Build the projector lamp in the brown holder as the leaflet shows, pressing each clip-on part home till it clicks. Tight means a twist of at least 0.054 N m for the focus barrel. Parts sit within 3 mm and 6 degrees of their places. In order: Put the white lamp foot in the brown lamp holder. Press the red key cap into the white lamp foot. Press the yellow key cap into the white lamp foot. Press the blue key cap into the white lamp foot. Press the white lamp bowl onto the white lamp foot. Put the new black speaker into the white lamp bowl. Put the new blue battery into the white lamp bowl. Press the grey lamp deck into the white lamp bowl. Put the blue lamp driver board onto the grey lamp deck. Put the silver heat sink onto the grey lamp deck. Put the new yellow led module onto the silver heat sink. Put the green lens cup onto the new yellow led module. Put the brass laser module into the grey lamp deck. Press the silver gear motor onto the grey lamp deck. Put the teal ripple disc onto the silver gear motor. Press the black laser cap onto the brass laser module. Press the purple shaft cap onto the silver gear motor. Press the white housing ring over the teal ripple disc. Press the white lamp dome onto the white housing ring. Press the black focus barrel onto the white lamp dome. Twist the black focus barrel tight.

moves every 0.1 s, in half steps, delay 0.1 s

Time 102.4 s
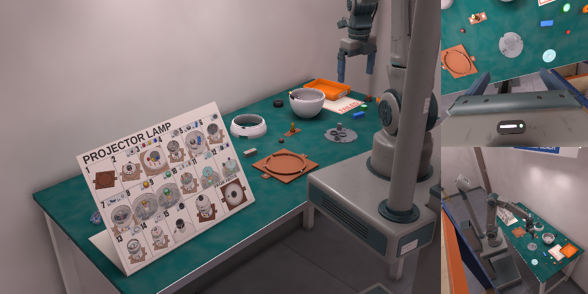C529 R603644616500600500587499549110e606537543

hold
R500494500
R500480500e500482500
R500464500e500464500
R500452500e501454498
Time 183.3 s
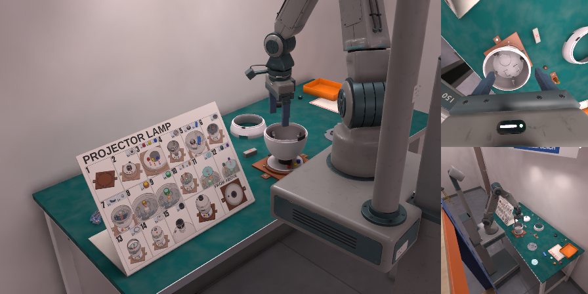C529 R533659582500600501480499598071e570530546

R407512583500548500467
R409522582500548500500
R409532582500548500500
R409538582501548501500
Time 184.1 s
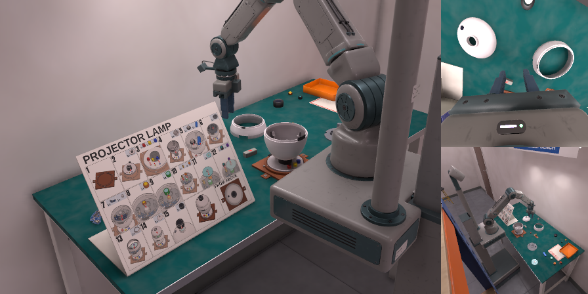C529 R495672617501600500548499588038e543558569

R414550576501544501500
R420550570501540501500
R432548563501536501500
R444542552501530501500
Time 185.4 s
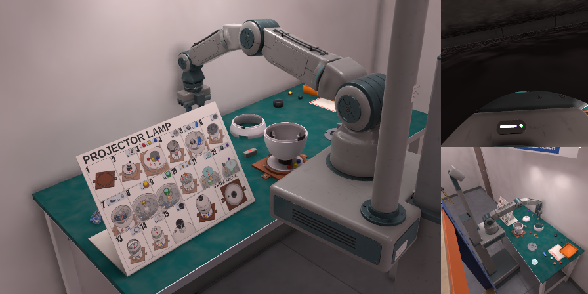C529 R471688639500600500581500559038e523596577

R500498500
R499498499
hold
hold
hold
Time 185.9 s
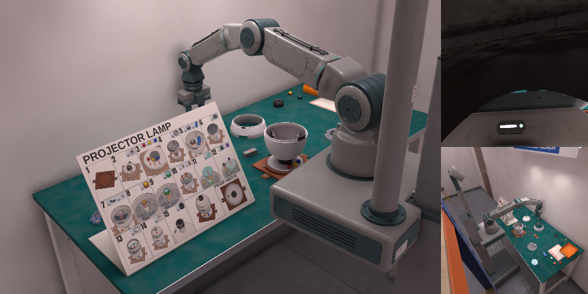C529 R471688639500600500581500559038e523596577

R499514501
R499528501
R499536501
R500532503
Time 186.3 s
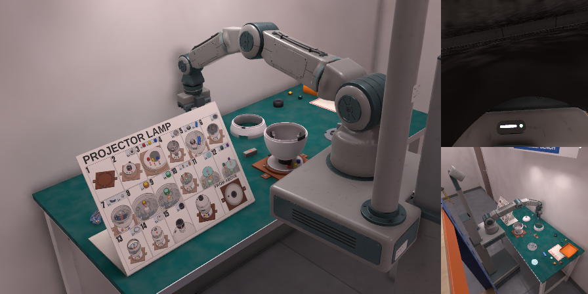C529 R470693639500600500581500559038e523600577

R500524500
R500516500
hold
R500502500
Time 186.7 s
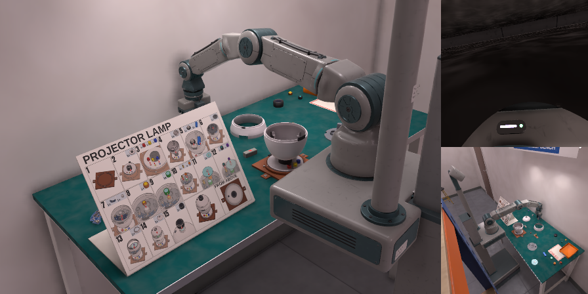C529 R470697639500600500581500559038e522603578

hold
R500500500500500500462
hold
hold
hold
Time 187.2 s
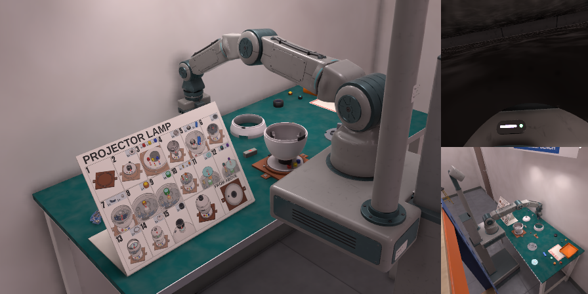C529 R470697639500600500581500559021e522603578

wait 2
R503482497
R507464493500502500500
R520448481500506500500
R538444461500512500500
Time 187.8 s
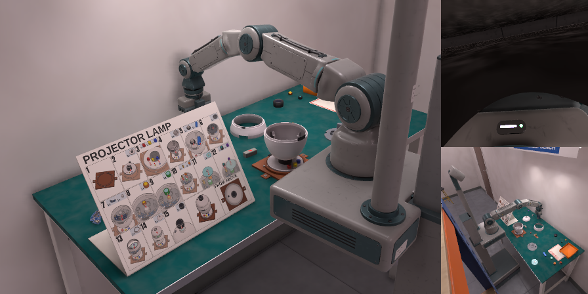C529 R471692638500600500582500558021e524594577

R560436441500518500500
R577434427499522499500e549364467
R584436420499524499500e552372458
R585442415499524499500e549384450
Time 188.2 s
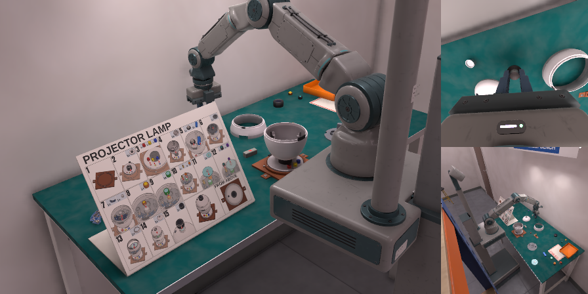C529 R484679625500600501588500547021e533566570

R588446413499526499500e548394441
R588450410499526499500e548404438
R587452411499526499500
R587454411499526499500
